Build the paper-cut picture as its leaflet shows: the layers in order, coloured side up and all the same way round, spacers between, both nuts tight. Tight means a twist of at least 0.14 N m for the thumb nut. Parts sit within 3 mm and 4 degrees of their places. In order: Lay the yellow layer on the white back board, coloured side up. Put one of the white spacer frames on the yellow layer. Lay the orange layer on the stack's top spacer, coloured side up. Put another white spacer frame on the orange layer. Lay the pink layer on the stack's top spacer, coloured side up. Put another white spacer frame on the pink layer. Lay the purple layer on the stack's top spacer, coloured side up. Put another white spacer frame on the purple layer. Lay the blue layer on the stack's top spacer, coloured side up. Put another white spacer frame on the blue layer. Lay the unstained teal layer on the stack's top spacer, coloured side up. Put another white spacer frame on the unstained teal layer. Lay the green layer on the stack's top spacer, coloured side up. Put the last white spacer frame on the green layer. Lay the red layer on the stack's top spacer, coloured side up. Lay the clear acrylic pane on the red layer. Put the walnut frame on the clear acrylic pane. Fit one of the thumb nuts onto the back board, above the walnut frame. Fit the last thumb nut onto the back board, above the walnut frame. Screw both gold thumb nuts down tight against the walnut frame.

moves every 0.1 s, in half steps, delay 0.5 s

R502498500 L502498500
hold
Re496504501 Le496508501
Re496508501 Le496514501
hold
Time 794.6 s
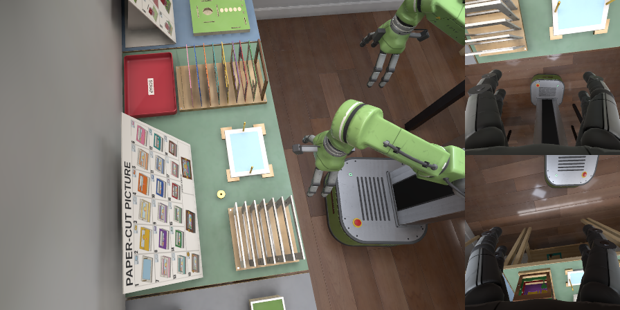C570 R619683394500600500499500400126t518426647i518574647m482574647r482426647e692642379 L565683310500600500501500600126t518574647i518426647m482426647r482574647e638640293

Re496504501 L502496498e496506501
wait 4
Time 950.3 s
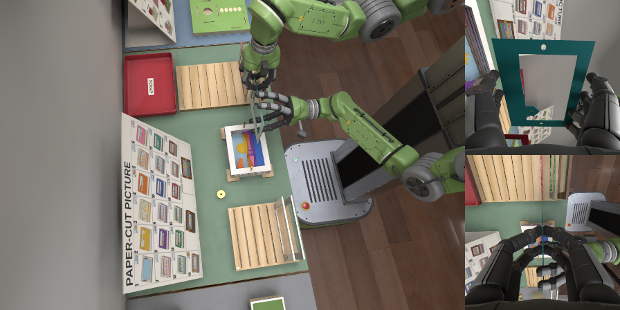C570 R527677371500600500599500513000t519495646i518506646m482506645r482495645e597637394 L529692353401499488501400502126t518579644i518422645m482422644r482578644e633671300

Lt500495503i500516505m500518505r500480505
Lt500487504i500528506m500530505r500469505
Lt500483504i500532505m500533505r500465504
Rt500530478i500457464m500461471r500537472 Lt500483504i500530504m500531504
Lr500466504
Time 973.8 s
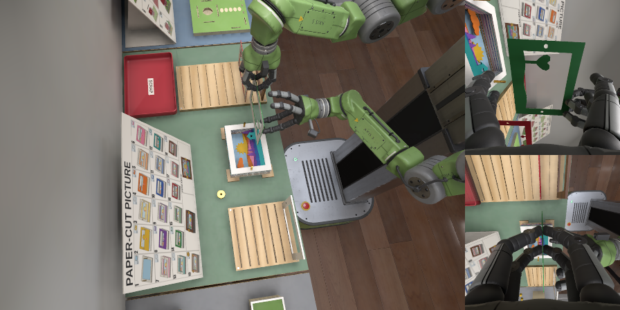C570 R527677371500600500599500512000t519495645i518506646m482506645r482495645e597638394 L537693354401500486500400499126t518583642i518417641m482417641r482583641e633670298

L474498493t500496502i500506503m500506503r500494503
L483498495t500499500i500501501m500501501r500499501
Lt500497501i500507503m500506503r500493503
Lt500501500i500499500m500498500r500501500
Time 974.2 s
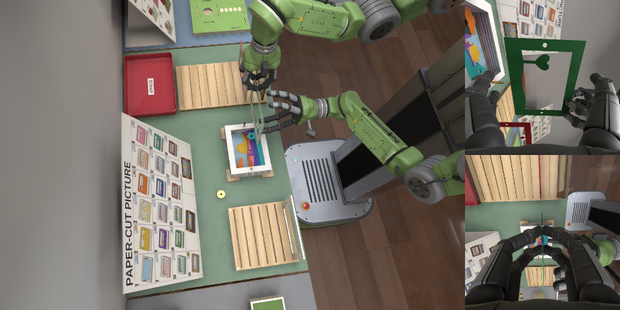C570 R527677370500600500599500512000t519495645i518506646m482506645r482495645e597638394 L535693354401499488501400501126t518582642i518417641m482417642r482583641e634670298

Lm500498499
Lt500497502i500503501m500503501r500497501
Lt500491502i500510502m500511502r500490502
Lt500491502i500504501m500504501r500496501
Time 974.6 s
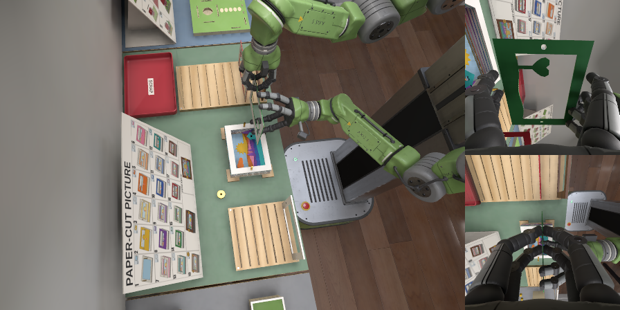C570 R527677371500600500599500512000t519495645i518506646m482506645r482495645e597638394 L529693353401498489502400503126t518578644i518422644m482422644r482578644e633670299

Lt500493503i500509504m500508504r500491504
Lt500488504i500519506m500518506r500481506
Lt500482505i500532507m500531507r500469507
Lt500481504i500530506r500471506
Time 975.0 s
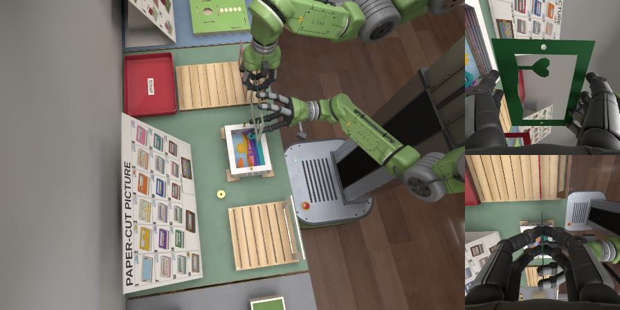C570 R527677371500600500599500512000t519495645i518506646m482506645r482495646e597638394 L529693353401498489502400502126t518574646i518427646m482427646r482573646e633670299

Lr500471506
Lm500528505
hold
hold
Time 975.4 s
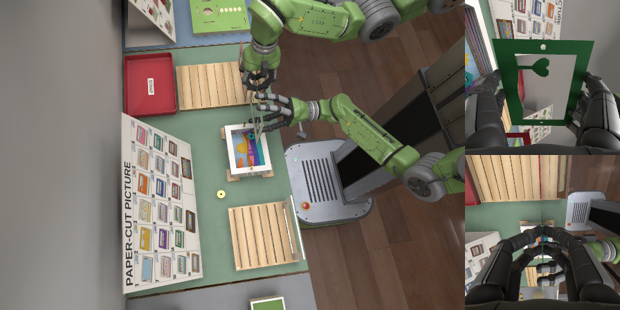C570 R527677371500600500599500512000t519495645i518506646m482506645r482494646e597638394 L529693353401498489502400502125t518571647i518429647m482429648r482571647e633670299

Rt500516491i500476486m500478488r500522488
Rt500501500i500499500m500499500r500501500
Rt500499500i500501500m500501500r500499500
Rt500499500i500501500m500501500r500499500
Rt500498499i500501499m500501499r500499499
Rt500498499i500502499m500502499r500498499
Rt500491500i500510500m500510500r500491500
Rt500486501i500514500m500514501r500484500
Ri500512501r500487501
Rr500493501
Rm500503500
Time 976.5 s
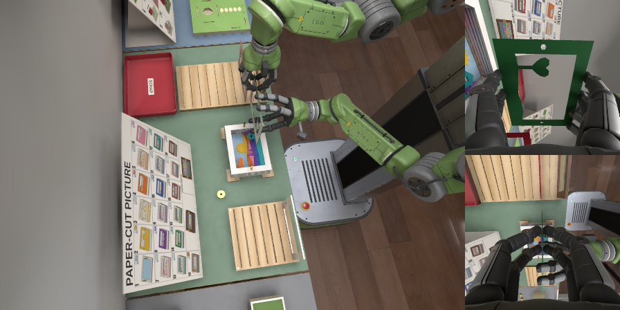C570 R527677371500600500599500512002t519491645i518509646m482508646r482491646e597638394 L529693353401498489502400502125t518571647i518430648m482430648r482571648e633670299

hold
Rm500501500
hold
hold
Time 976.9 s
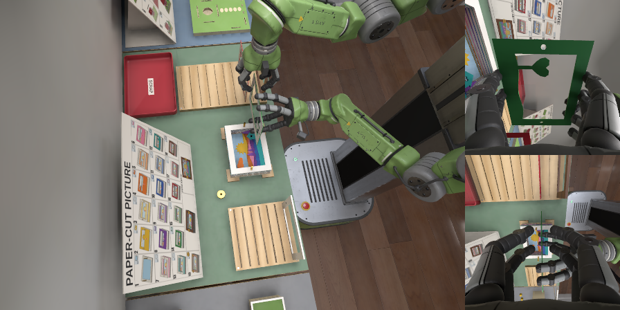C570 R527677371500600500599500512028t519478646i518522647m482521647r482477647e597638394 L529693353401498489502400502125t518571647i518430647m482430648r482571648e633670299

hold
R501498504
R500498512
R499498525 L502498498502500498500
R498498541500498500500 L501498496501500494500
R497498554 L500498490501498485500
R494502562 L501498484503498475500
R493510569502500502500t500504500i500495500m500495500r500506500 L502498477505498466500
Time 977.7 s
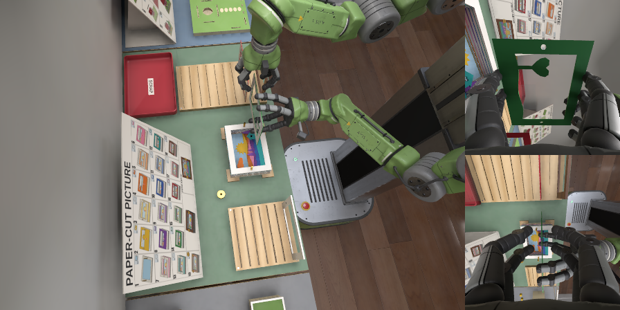C570 R527677372500600500599500512030t519477646i518523647m482523646r482477647e597638394 L529693353401498489502400502125t518571647i518430647m482430648r482571648e633670299

R493522577 L501498475507498462500
R491530579t500504500 L501498475507498462500
R492536581t500506498i500490497m500491497r500510496 L499498476505498462500
R492538581t500501500i500499500m500499500r500501500 L499498476505498462500
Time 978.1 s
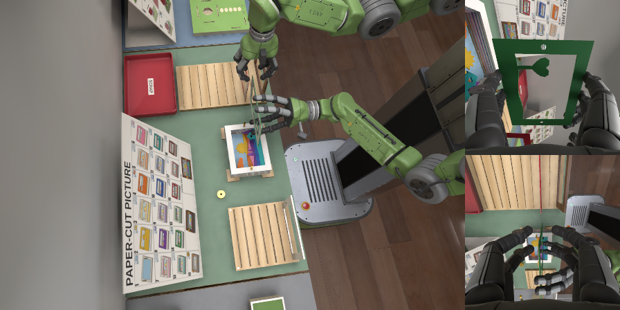C570 R526677382500600499599500513030t519477646i518523647m482523646r482477647e598638397 L529693351401509488491400501125t518571647i518430647m482430648r482571648e635669297

R493536579 L499498476505498462500
R494534573 L499500476507498462500
R495532566 L500502478506498460500
R497524554r500499500 L496504482504500460500
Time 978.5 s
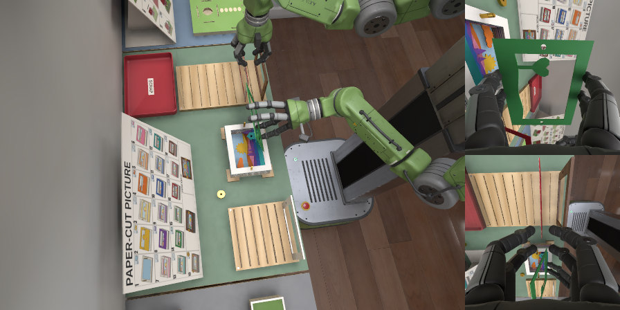C570 R524683399500600500599500513018t519483646i518517646m482517646r482484646e598641401 L529694345408537488464407496125t518571647i518430648m482430648r482571648e638667295

R497516535 L493510487505500462500
R500508518 L494516491505500462500
L494516491505500462500
L494516491505500462500
